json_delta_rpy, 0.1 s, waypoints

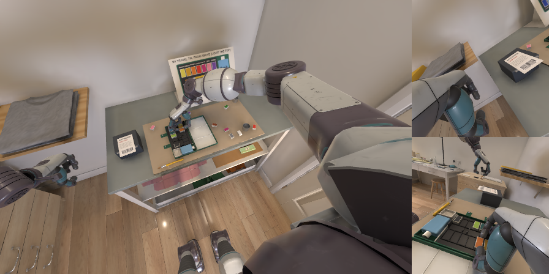R 647 -46 20, -32 1 -95, -2 100 2, 12, tips 24 35 133, 26 79 135, 9 55 79. L 482 441 112, -1 0 -100, -100 -8 1, 17, tips 24 -32 133, 26 -84 135, 8 -54 93. Camera 100 -22 733, 53 -17 -83, -31 -95 0

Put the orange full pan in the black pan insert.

{"right": {"position": {"x": -0.1, "y": 0.0, "z": -0.7}, "rotation": {"roll": -0.1, "pitch": -0.4, "yaw": -0.1}, "grip": 0.11, "thumb": {"thumb_x": 0.0, "thumb_y": -1.0, "thumb_z": 0.0}, "index": {"index_x": 0.0, "index_y": 1.0, "index_z": 0.0}, "middle": {"middle_x": 0.0, "middle_y": 0.0, "middle_z": -0.1}}, "left": {"position": {"x": 0.8, "y": -0.1, "z": 0.1}, "rotation": {"roll": -0.8, "pitch": -0.6, "yaw": 0.0}, "thumb": {"thumb_x": -0.1, "thumb_y": 0.2, "thumb_z": 0.1}, "index": {"index_x": 0.0, "index_y": -0.1, "index_z": 0.0}, "middle": {"middle_x": 0.0, "middle_y": 0.0, "middle_z": 0.8}}}
